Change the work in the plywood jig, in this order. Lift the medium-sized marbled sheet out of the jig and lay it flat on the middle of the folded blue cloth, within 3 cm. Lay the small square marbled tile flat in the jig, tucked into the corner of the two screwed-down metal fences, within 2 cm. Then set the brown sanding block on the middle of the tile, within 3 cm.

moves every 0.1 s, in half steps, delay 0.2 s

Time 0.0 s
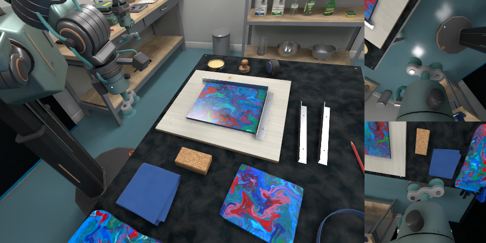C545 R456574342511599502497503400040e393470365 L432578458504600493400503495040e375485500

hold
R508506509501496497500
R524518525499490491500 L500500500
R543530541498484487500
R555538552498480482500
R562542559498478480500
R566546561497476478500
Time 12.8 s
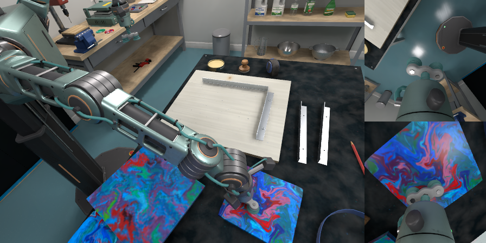C545 R523641304529596496557479420000e441559336 L431578458504600493400503495040e375485500

R496444519
R493442525
R494452523
R496474512
hold
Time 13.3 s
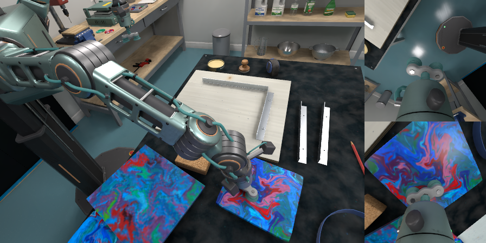C545 R522629309528596496557480420000e443544339 L432578458504600493400503495040e375485500

hold
hold
R501496526
R503496557500498493500e512476538
R505496581
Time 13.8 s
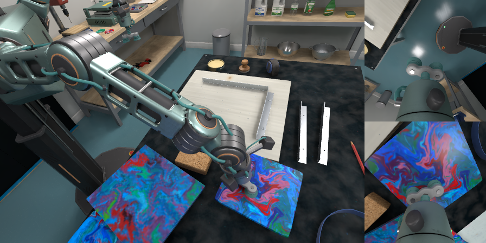C545 R522627310528596496557480420000e443540341 L432578458504600493400503495040e375485500

R504496594499496496500
R504496604
R503498603501496497500
R504496604501496497500
R502496605501496497500
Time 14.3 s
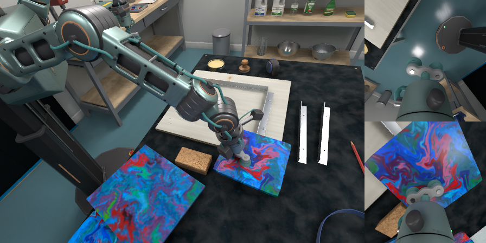C545 R524627337530596497559479422000e445531358 L432578458504600493400503495040e375485500

R503496607499496496500e503486568
R503496607499496496500e503492568
R503496607501496494500e500494563
R503498603501496494500
R504496604501496497500
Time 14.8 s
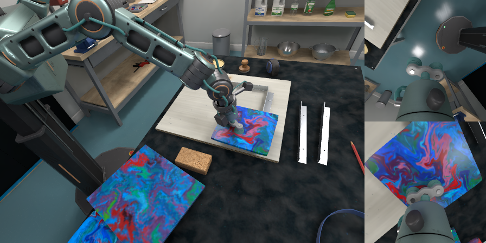C545 R525626367530595498562479424000e446528376 L432578458504600493400503495040e375485500

R503496607501496497500
R504500604501496494500
R506504600501496494500
R511520590499496496500
R517536571
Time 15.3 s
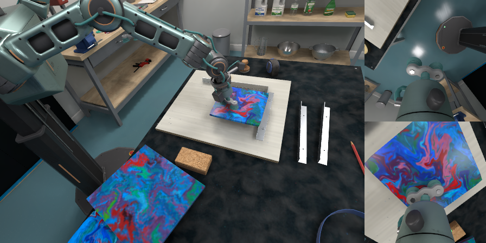C545 R526626393530595500564479426000e445530388 L432578458504600493400503495040e375485500

R519544545
R521540524
R521528512
R517516508
R512504504
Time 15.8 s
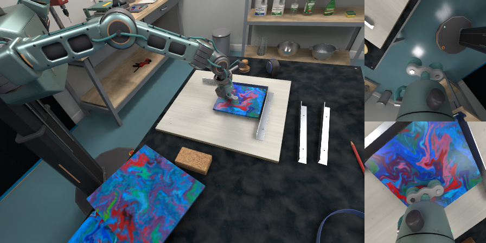C545 R532637408530595500565479427000e446548395 L432578458504600493400503495040e375485500

hold
hold
hold
R502502499500500500530
hold
hold
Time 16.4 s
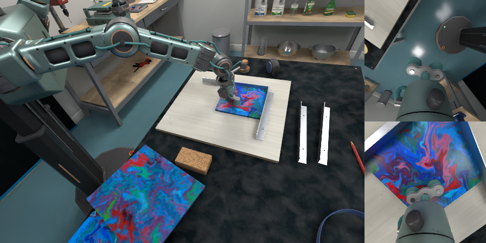C545 R533637408530595500566479427000e446552394 L432578458504600493400503495040e375485500

hold
R500498500 L500500500
R499486498
R495472493501500497500
R484456480500498493500
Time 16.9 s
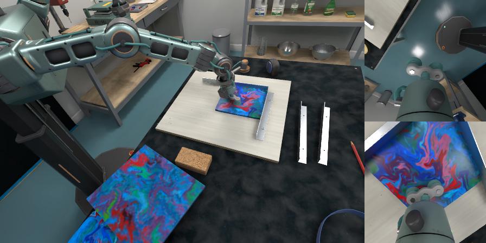C545 R533637408530595500565479427040e446550394 L432578458504600493400503495040e375485500

R471448462498496489500
R456452443496494483500
R446464428496492481500
R441470422495492479500
R440476420495494479500
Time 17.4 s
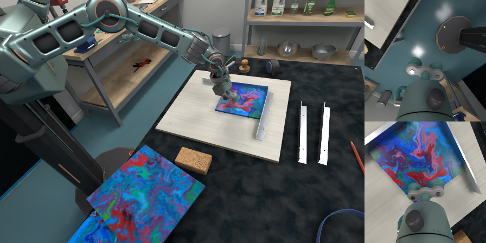C545 R527627400539592500565472430040e444530394 L432578458503600493400503495040e375485500

R440478420495494482500
R443482420493494486500e481452476
R440486417492494488500e484462477
R439488418492494491500
R440492420489496495500
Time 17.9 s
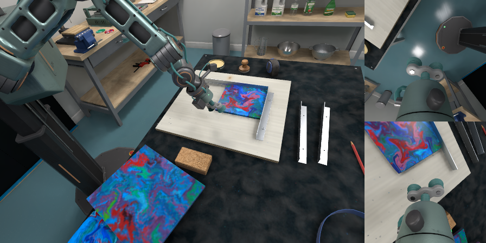C545 R511619378555583498563457436040e437510387 L432578458503600493400503495040e375485500

R442498419488496496500
R443502420486496500500
R446504425488496504500e497492475
R454504437489498505500e498494480
R465504453491498504500e499496481
